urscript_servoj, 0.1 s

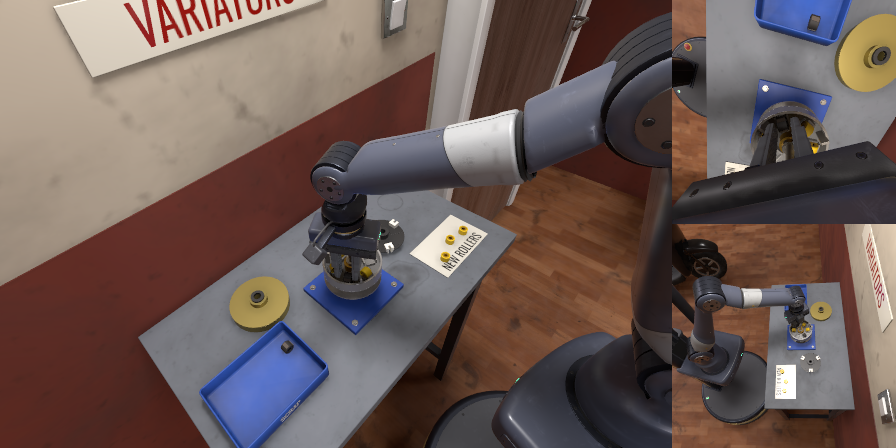R joints -34 34 79 0 66 -101, 456 266 108, 0 1 -100, 71 70 1, 22. Torso joints 467. Camera 108 459 631, 63 -32 -71, -51 -86 -6
servoj([-0.5894, 0.5903, 1.3858, 0.0033, 1.1579, -1.7651])
rq_move(205)
set_torso([0.467])

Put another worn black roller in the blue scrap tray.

servoj([-0.5890, 0.5964, 1.3984, 0.0033, 1.1396, -1.7653])
